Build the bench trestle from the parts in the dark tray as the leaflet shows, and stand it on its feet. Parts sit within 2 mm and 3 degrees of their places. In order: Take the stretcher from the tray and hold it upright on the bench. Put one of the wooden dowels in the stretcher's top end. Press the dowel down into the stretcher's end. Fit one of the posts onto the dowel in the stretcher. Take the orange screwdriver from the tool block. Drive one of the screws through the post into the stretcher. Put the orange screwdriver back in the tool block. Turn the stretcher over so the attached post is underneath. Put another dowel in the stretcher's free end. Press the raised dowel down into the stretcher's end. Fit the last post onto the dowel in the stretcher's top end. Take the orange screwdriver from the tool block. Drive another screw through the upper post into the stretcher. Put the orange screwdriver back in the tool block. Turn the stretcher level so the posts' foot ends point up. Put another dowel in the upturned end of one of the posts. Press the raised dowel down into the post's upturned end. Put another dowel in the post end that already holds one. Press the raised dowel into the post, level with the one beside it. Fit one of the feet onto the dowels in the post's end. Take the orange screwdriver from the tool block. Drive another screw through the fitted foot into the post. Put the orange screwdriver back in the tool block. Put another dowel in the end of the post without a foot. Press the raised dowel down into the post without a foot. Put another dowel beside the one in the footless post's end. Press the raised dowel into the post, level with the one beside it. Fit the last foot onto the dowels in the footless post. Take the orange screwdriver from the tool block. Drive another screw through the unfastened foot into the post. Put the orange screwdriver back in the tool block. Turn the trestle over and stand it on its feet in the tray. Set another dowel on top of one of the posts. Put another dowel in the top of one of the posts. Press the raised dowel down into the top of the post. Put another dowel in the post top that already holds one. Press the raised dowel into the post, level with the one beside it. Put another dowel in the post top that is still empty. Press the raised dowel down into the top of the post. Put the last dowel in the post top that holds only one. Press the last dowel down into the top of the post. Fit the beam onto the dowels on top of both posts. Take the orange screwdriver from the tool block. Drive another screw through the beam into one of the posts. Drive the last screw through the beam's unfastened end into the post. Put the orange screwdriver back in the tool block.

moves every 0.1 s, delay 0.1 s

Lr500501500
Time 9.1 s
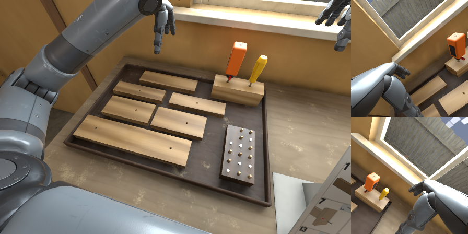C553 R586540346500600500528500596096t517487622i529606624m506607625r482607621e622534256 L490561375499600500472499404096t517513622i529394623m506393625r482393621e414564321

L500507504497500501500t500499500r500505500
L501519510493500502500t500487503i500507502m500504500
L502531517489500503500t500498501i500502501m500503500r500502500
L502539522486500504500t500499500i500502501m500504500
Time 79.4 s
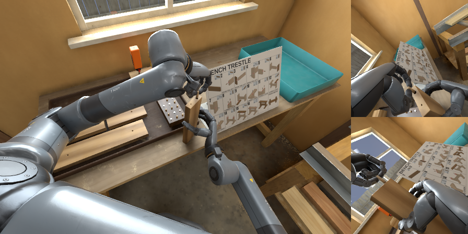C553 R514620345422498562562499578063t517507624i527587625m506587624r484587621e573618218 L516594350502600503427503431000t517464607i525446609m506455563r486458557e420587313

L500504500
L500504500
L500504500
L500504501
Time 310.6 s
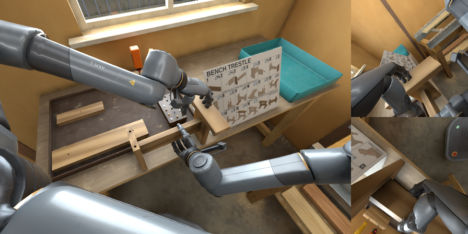C553 R503636337456500590501600500063t517505624i527584625m506585625r484585621e598571283 L516605344504600503410505457069t517497624i527411624m506412624r484410621e409527320

Ri501477497m497486497r496494500 L499524501
Ri501477497m497486497r496494500 Li500498501m500496502
Ri501477496m497486497r496494499 L499523501
Ri501477496m497486497r496494499 Lm500495502
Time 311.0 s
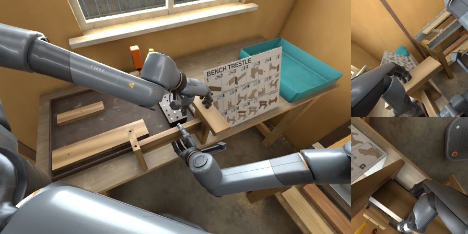C553 R504636338456500590502600500063t517505624i527584625m506584624r484585621e598571284 L516606345506600504410507458069t517497624i527411625m506412624r484410621e409528320

Ri501477497m497487498r496494500
Ri501477497m497487498r496494500
Ri501477497m497487498r496494500 Li500498501
Ri501477497m497486497r496494500 L500517501m500494503e511495507
Ri501477497m497486497r496494500 L500506501i500497500e510488504
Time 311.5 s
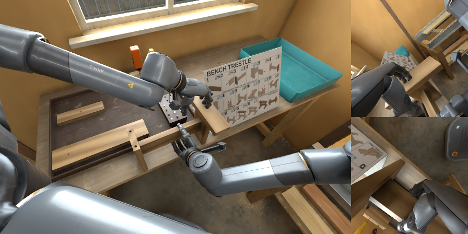C553 R504636338456500590502600500063t517505624i527584625m506585624r484585621e598571284 L516606344506600504410507457069t517497624i527411625m506411624r484410621e409528320

Ri501477497m497486497r496494500 L501496501e510485502
Ri501477497m497487498r496494500 L501488501i500500499e505483499
Ri501477497m497487498r496494500 L501480501m500497500
Ri501477497m497487498r496494500 L500474500i500501500m500503498
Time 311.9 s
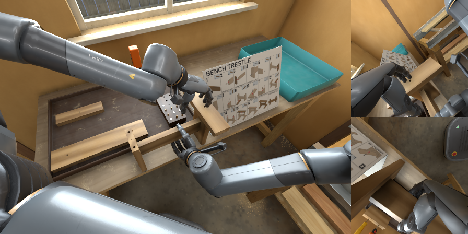C553 R502635336456501590501600500063t517504624i527584625m506584624r484585621e597571282 L515602343501600500410501457073t517497624i528409625m506406627r484410621e409523318

Ri501477497m497487497r496494500 L494477507500497501500t500496500i500504500m500500498r500504500
Ri501477497m497486497r496494500 L486488521500491500500i500505500m500505499
R501505499i501477497m497486497r496494500 L476498534500484500500m500504499
Ri501477497m497486498r496494500 L470501543500480500500
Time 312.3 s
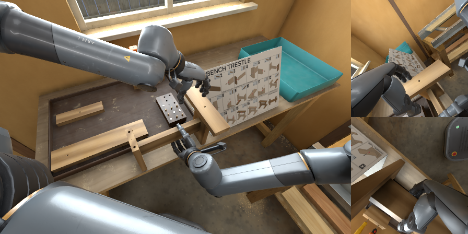C553 R503636337456501590501600500063t517505624i527584625m506585624r484585621e597571283 L512594347500600501412500452067t517494624i527413625m506408625r484413621e407519315

Ri501477497m497487498r496494500 L466500547500478500500m500500499
Ri501477497m497487498r496494500 L465499549500477500500t500493500i500504500m500501500e493500494
Ri501477497m497486497r496494500 L466499548500477500500t500499500i500501500m500502500e497499497
Ri501477497m497486497r496494500 L466498548500477500500t500496500i500502500e500501500
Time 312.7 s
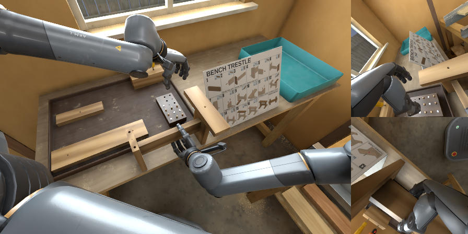C553 R503636336456501590501600500063t517505624i527584625m506585624r484585621e597571282 L498594366500600500432500426062t517492624i527415625m506411624r484414621e403520312

Ri501477497m497486497r496494499 L466500548500477500500t500503500i500498500m500502500e501503502
Ri501477497m497487498r496494499 L466500549501477500500e504503505
Ri501477497m497487498r496494500 L466501548501477500500e506503507
Ri501477497m497486498r496494500 L466501548501477500500e509503509
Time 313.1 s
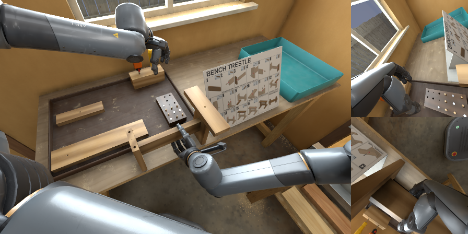C553 R503636336456501590501600500063t517505624i527584625m506585624r484585621e597571282 L481594390500600500466500406061t517492624i527415625m506414624r484414621e404521312

Ri501477497m497486498r496494500 L466502547500477500500
Ri501477497m497486497r496494500 L466503548500477500500
Ri501477497m497486497r496494500 L467504549501477500500
Ri501477497m497486497r496494500 L467505548501478500500
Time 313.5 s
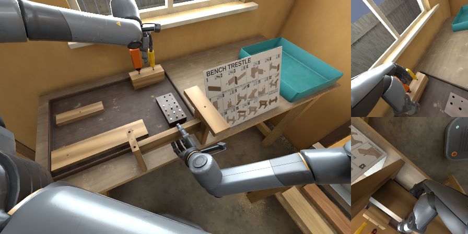C553 R503635336456501590501600500063t517505624i527584625m506585624r484585621e597571283 L468594408500600499496499400061t517492624i527414625m506414624r484414621e408523317

Ri501477497m497487498r496494500 L467507548501478500500e526511519
Ri501477497m497487498r496494500 L467507548501477500500e533512521
Ri501477497m497486498r496494500 L472506541501480500500
Ri501477497m497486497r496494500 L481504529501486501500
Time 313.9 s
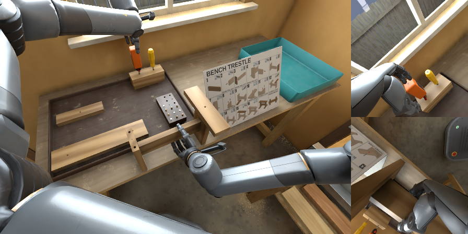C553 R503636336456501590501600500063t517505624i527584625m506585624r484585621e597571282 L451597430500600500533500406061t517492624i527414625m506414624r484414621e420527325

Ri501477497m497486497r496494500 L489503517501492501500
Ri501477497m497487497r496494500 L495501509501496500500
Ri501477497m497487498r496494500 L498501504
Ri501477497m497487498r496494500
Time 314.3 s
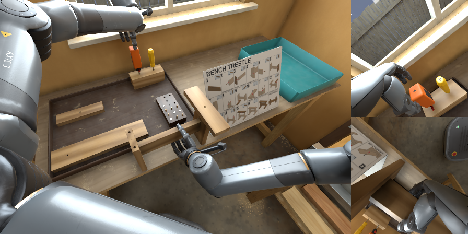C553 R503636336456501590501600500063t517505624i527584625m506584624r484585621e597571282 L447598437500600500543500410061t517492624i527414625m506414624r484414621e428532329

Ri501477497m497486498r496494500
Ri501477497m497486498r496494500
Ri501477497m497486498r496494500 L500501501
Ri501477497m497486497r496494500
Ri501477497m497486497r496494500
Ri501477497m497486497r496494500 L500504501499501500500
Ri501477497m497487498r496494500 L499509503498503500500
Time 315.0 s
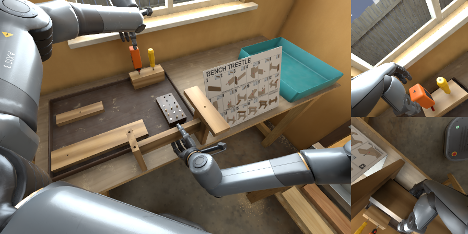C553 R503636336456501590501600500063t517505624i527584625m506584624r484585621e597571282 L447598437500600501543501410061t517492624i527414625m506414624r484414621e428532330

Ri501477497m497487498r496494500 L498516504498504500500
Ri501477497m497487498r496494500 L499523503498503500500
Ri501477497m497486497r496494500 L499528502498502500500
Ri501477497m497486497r496494500 L500530501
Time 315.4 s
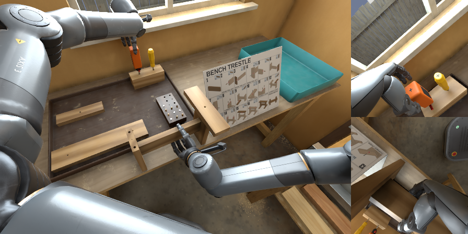C553 R503636336456501590501600500063t517505624i527584625m506585624r484585621e597571282 L446606438500600497539498408061t517492624i527414625m506414624r484414621e430537331

Ri501477497m497486498r496494499 L499530500
Ri501477497m497487498r496494499 L500530500
Ri501477497m497487498r496494500 L500527500
Ri501477497m497486497r496494500 L500521500e505508500
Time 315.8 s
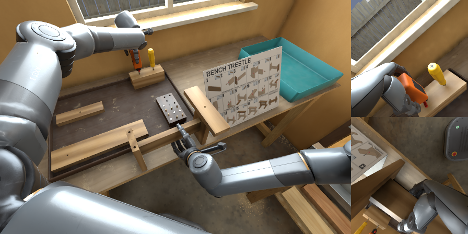C553 R503636336456501590501600500063t517505624i527584625m506585624r484585620e597571282 L446619438500600497538497408061t517492624i527414625m506414624r484414621e433544332

Ri501477497m497486497r496494500 L499512500
Ri501477497m497486497r496494500
Ri501477497m497487498r496494500
Ri501477497m497487498r496494500 Lt500501500i500503500m500503500r500503500
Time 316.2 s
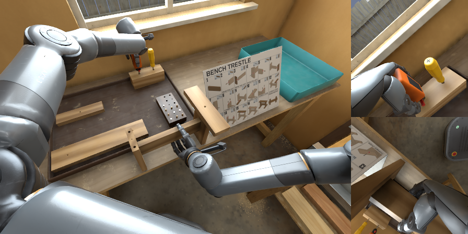C553 R503635337456501590501600500063t517505624i527584625m506584624r484585621e597571283 L446622438500600497539497408062t517492624i527414625m506414624r484414621e434546332

Ri501477497m497487498r496494500 L500502501i500505500m500505500r500505500
Ri501477497m497486497r496494500 Lm500505500r500505500
Ri501477497m497486497r496494500 Li500505500m500505500r500505500
Ri501477497m497486497r496494500 Li500505500m500505500r500505500
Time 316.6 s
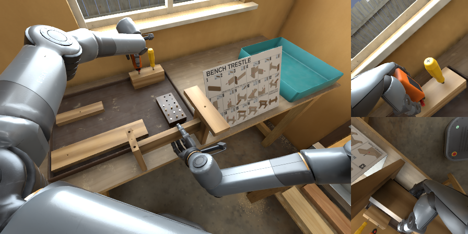C553 R503635336456501590501600500063t517505624i527584625m506585624r484585621e597571283 L446622438500600497539497408058t517493624i527419625m506419624r484419621e434546332

Ri501477497m497487498r496494500 Li500505500m500505500r500505500
Ri501477497m497487498r496494500 Li500505500m500505500r500505500
Ri501477497m497487498r496494500 Li500505500m500505500r500505500
Ri501477497m497486497r496494500 Li500505500m500504500r500505500
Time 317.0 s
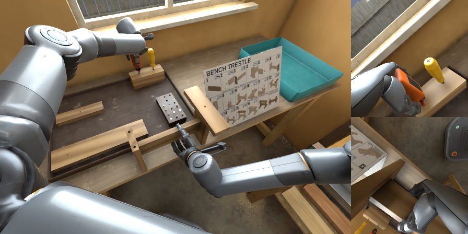C553 R503635337456501590501600500063t517505624i527584625m506585624r484585621e597571283 L446622438500600497539497408052t517493624i526425625m506425624r485425621e434546332

Ri501477497m497486497r496494500 Li500501500m500499500r500505500
Ri501477497m497486497r496494500 Lt501481499i499509498m500504499r500504500
Ri501477497m497487498r496494500 L500502500t502463493i499519495m500509497
Ri501477497m497487498r496494500 Lt504454486i498527491m500514495
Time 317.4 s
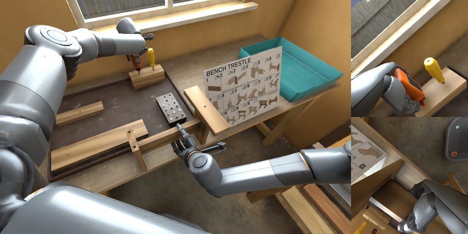C553 R503635336456501590501600500063t517505624i527584625m506584624r484585621e597571283 L446622438500600497539498408041t517484624i526427625m506427624r485430621e434546332

Ri501477497m497487498r496494500 Lt503465488i498528490m500515495
Ri501477497m497486497r496494499 Lt504461485i497533488m500521494r500504500
Ri501477497m497486497r496494499 Lr501507500
Ri501477497m497486497r496494500
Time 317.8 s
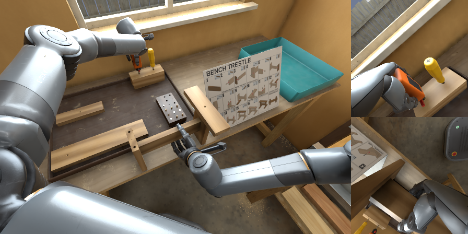C553 R503635336456501590501600500063t517505624i527584625m506584624r484585621e597571283 L446622438500600498539498408035t517480623i526428624m506428624r486433621e434546332

Ri501477497m497487498r496494500
Ri501477497m497487498r496494500
Ri501477497m497487498r496494500
Ri501477497m497486498r496494500
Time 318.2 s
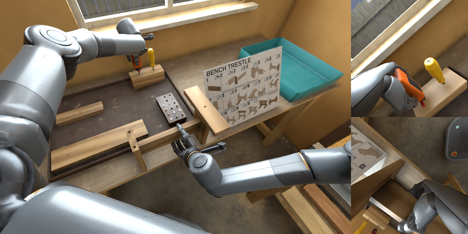C553 R503635336456501590501600500063t517505624i527584625m506585624r484585621e597571283 L446622438500600498539498408035t517480623i526429625m506428625r486438621e434546332

Ri501477497m497486497r496494500 L500500499
Ri501477497m497486497r496494500 L500496500499501500500
Ri501477497m497486497r496494500 L500487500
Ri501477497m497487498r496494500 L500476500499500500500
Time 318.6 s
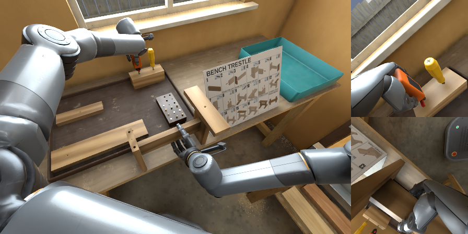C553 R503635336456501590501600500063t517504623i527584625m506584624r484585621e597571282 L446622438500600498538498408035t517480623i526429625m506428625r486438621e433546332

Ri501477497m497487498r496494500 L500468500
Ri501477497m497487498r496494500 L500464500
Ri501477497m497487498r496494500 L500464500
Ri501477497m497487498r496494500 L500467500
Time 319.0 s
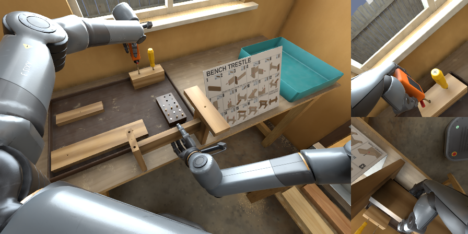C553 R503635336456501590501600500063t517505624i527584625m506584624r484585621e597571282 L446610438500600498538498408035t517481623i526429625m506429625r486438621e431540331

Ri501477497m497487498r496494500 L500472501e501486499
Ri501477497m497486497r496494500 L500476501499500500500e502488499
Ri501477497m497486497r496494500 L506486493499503500500e491488494
Ri501477497m497487498r496494500 L514498479500508500500e477484490
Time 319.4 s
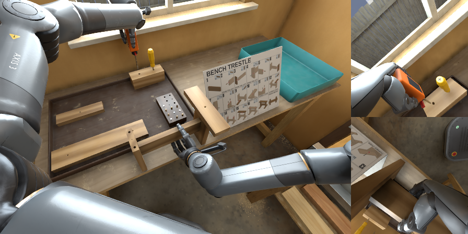C553 R503636336456501590501600500063t517505624i527584625m506584624r484585621e597571282 L446598438500600497538497408035t516481623i526429625m506429625r486438621e430534330

Ri501477497m497487498r496494500 L523506466500512500500
Ri501477497m497487498r496494500 L529509456500515500500
Ri501477497m497487498r496494500 L533508451500517499500
Ri501477497m497487498r496494500 L534506450500517499500
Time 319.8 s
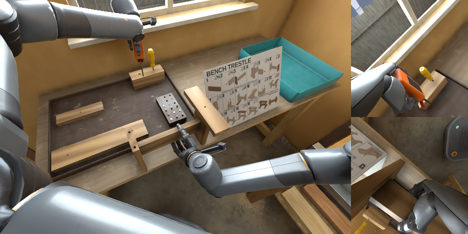C553 R503636336456501590501600500063t517505624i527584625m506584624r484585621e597571282 L457600422499600498519498402035t516481623i526429625m506429625r486438621e418528325

Ri501477497m497486497r496494499 L535506450500518499500
Ri501477497m497486497r496494499 L535508450500518500500e483495487
Ri501477497m497487498r496494500 L533512451500518500500e488497490
Ri501477497m497487498r496494500 L533515452500518499500e491501493
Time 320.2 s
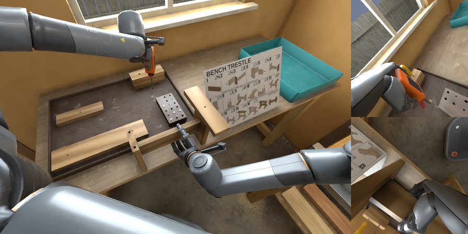C553 R503636336456501590501600500063t517505624i527584625m506584624r484585620e597571282 L472603401499600499493499400035t516481623i526430625m506429625r486438621e408525318

Ri501477497m497487498r496494500 L527515460499514499500t507459485e494503496
Ri501477497m497486498r496494500 L519511472499510500500e498502499
Ri501477497m497486497r496494500 L511508484499506500500
Ri501477497m497486497r496494500 L506504492499503500500
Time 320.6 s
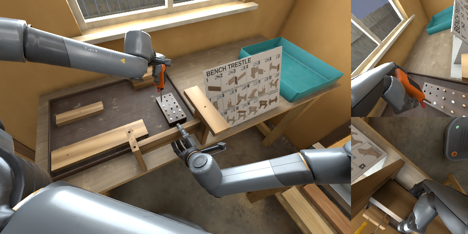C553 R503636336456501590501600500063t517505624i527584625m506585624r484585621e597571282 L482608385499600500475499403035t517481623i526429625m506429625r486438621e406526316

Ri501477497m497486497r496494500
Ri501477497m497487498r496494500 L501499500500501499500
Ri501477497m497487498r496494500
Ri501477497m497487498r496494500 L500500500500500500500
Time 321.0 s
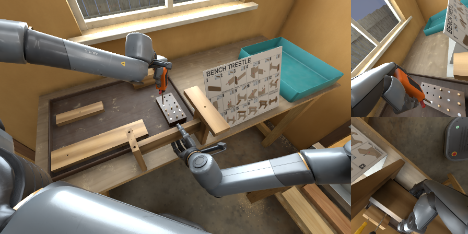C553 R503636336456501590501600500063t517505624i527584625m506584624r484585621e597571282 L483609384500600499473499404035t517481623i526429625m506429625r486438621e405526316

Ri501477497m497487498r496494500
Ri501477497m497486498r496494500
Ri501477497m497486498r496494500
Ri501477497m497486497r496494500 L499500501501500500500
Ri501477497m497486497r496494500 L499502501502500499500
Ri501477497m497486497r496494500 L498504501502500499500
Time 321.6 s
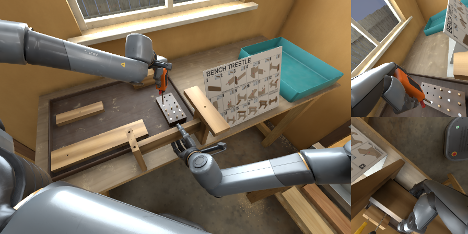C553 R503636336456501590501600500063t517505624i527584625m506584624r484585621e597571282 L483610384500600500473500404035t517481623i526429625m506429625r486438621e405526316

Ri501477497m497487498r496494500 L498504501502500499500
Ri501477497m497487498r496494500 L498503501501500499500
Ri501477497m497487498r496494500 L499502500
Ri501477497m497487497r496494499 L500502500
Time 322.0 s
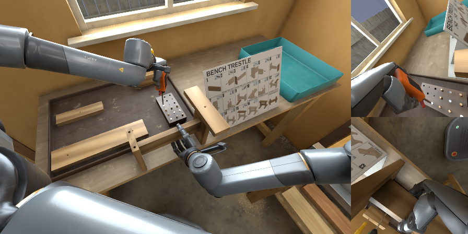C553 R503636336456501590501600500063t517505624i527584625m506584624r484585621e597571282 L483611384501600502473503404035t517481623i526429625m506429625r486438621e404528315

Ri501477497m497487497r496494499 L500503500
Ri501477497m497486498r496494500 L500503501
Ri501477497m497487498r496494500 L500504501
Ri501477497m497487498r496494500 L500506500
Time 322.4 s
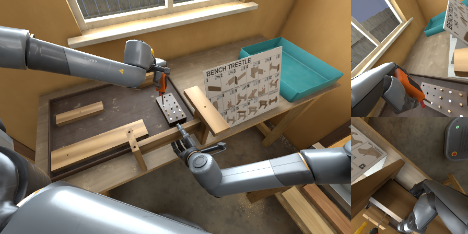C553 R503636336456501590501600500063t517505624i527584625m506584624r484585621e597571282 L483612384501600503473503404035t517481623i526429625m506429625r486438621e404528316

Ri501477497m497486498r496494500 L500507500500500500500
Ri501477497m497486498r496494500 L500508500
Ri501477497m497486497r496494500 L499509500
Ri501477497m497486497r496494500
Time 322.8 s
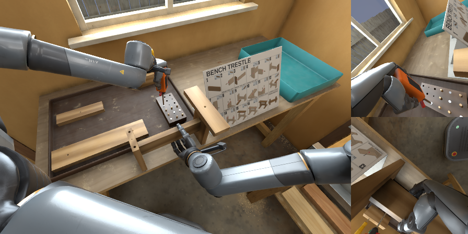C553 R503636337456501590501600500063t517505624i527584625m506585624r484585621e597571283 L483613385501600503473503404035t517481623i526430625m506429625r486438621e405529316

Ri501477497m497486497r496494500
Ri501477497m497486498r496494500
Ri501477497m497486498r496494500 L499505501
Ri501477497m497486498r496494500 L499503501t505459485i497531489m500519492
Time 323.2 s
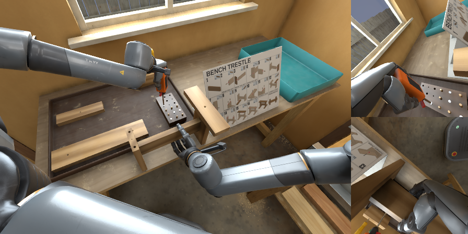C553 R503636337456501590501600500063t517505624i527584625m506585624r484585621e597571283 L483613385502600503473503404035t517481623i526430625m506430625r486438621e404529316

Ri501477497m497486497r496494500 L499499500
Ri501477497m497486497r496494500 L499494500
Ri501477497m497486497r496494500 L499488501
Ri501477497m497487498r496494500 L500482501
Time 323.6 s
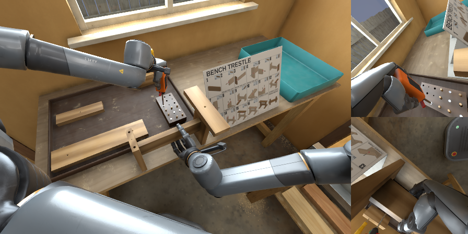C553 R503635336456501590501600500063t517504624i527584625m506584624r484585621e597571282 L483612384501600503473503404035t517481623i526430625m506430625r486438621e404529315

Ri501477497m497487498r496494500 L500478500
Ri501477497m497487498r496494500 L500477499
Ri501477497m497486498r496494499 L500478500e499488495
Ri501477497m497486497r496494499 L500483500
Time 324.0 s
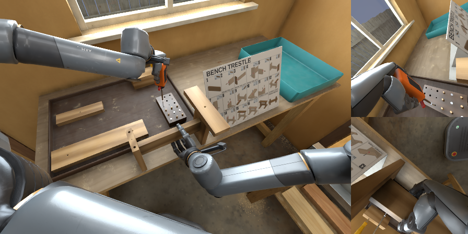C553 R503636336456501590501600500063t517505624i527584625m506585624r484585621e597571282 L483603384501600503473503404035t517481623i526430625m506430625r486438621e403525313

Ri501477497m497486497r496494500 L500490500
Ri501477497m497486497r496494500 L500496500
Ri501477497m497487498r496494500
Ri501477497m497487498r496494500
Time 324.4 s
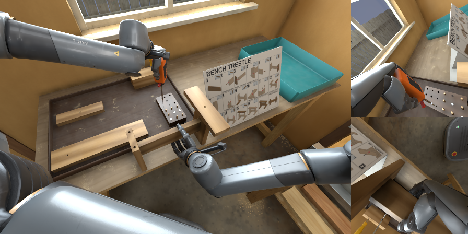C553 R503636336456501590501600500063t517505624i527584625m506584624r484585621e597571282 L483599384501600503473503404035t517481623i526430625m506430625r486438621e403523312

Ri501477497m497487498r496494500 L500499501
Ri501477497m497486498r496494500
Ri501477497m497486497r496494500 L502490495500502500500
Ri501477497m497486497r496494500 L506477487500505500500
Ri501477497m497487497r496494500 L510463480500508500500
Ri501477497m497487498r496494500 L514454474499511500500
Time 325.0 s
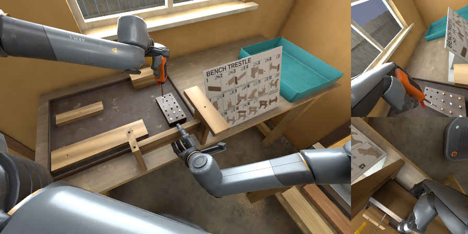C553 R503636336456501590501600500063t517505624i527584625m506584624r484585621e597571282 L484595381501600503469503405035t517481623i526430625m506430625r486438621e401521310

Ri501477497m497487498r496494500 L517450471499512500500
Ri501477497m497487498r496494500 L519450471499512500500
Ri501477497m497486498r496494500 L521451471499512500500e500483490
Ri501477497m497486498r496494500 L525453471499513500500e505482494
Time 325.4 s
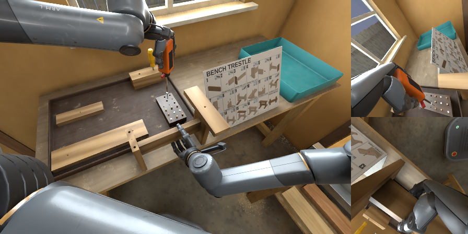C553 R503636336456501590501600500063t517505624i527584625m506585624r484585621e597571282 L491574370502600502454503411035t517481623i526430625m506430625r486438621e399516305

Ri501477497m497486498r496494500 L532458470499513500500
Ri501477497m497486497r496494500 L538466471499513500500
Ri501477497m497486497r496494500 L546480474499513500500
Ri501477497m497486497r496494500 L552498477499513500500e531488521
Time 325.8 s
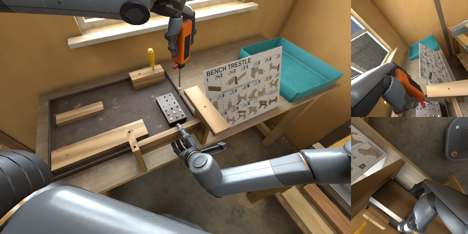C553 R503635336456501590501600500063t517505624i527584625m506585624r484585621e597571283 L504557357503600501438502422035t517481623i526430625m506430625r486438621e403509305

Ri501477497m497487498r496494499 L546508483500511500500e530491519
Ri501477497m497487498r496494499 L532509490500508500500
Ri501477497m497487498r496494500 L517506495500504499500
Ri501477497m497486497r496494500 L507503498500502499500
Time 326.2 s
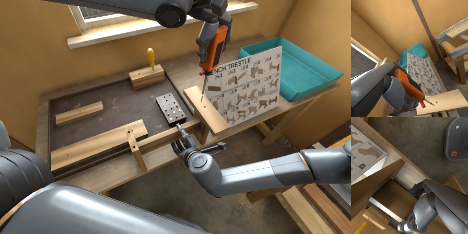C553 R502635336456501590501600500063t517505624i527584625m506584624r484585621e597571282 L521557350502600500427502432035t517481623i526430625m506430625r486438621e414505312

Ri501477497m497486497r496494500 L502500499
Ri501477497m497486498r496494500
Ri501477497m497487498r496494500
Ri501477497m497487498r496494500 L500500501
